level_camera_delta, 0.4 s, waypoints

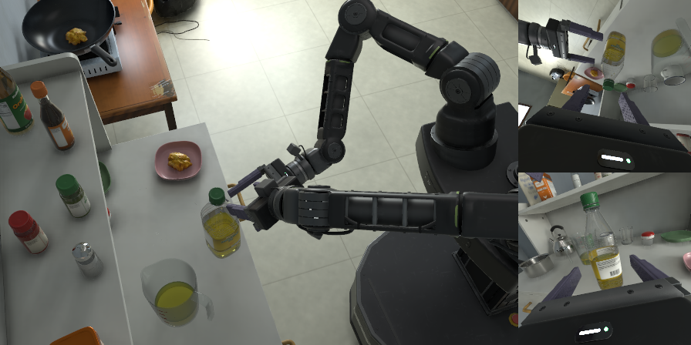R -50 1182 719, -81 18 -55, -56 0 83, 108. L -41 989 627, -50 70 52, -72 0 -69, 66. Camera 2048, -1 82 57, 100 1 0

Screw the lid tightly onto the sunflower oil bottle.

R524490516500500500500 L500500500500500500500
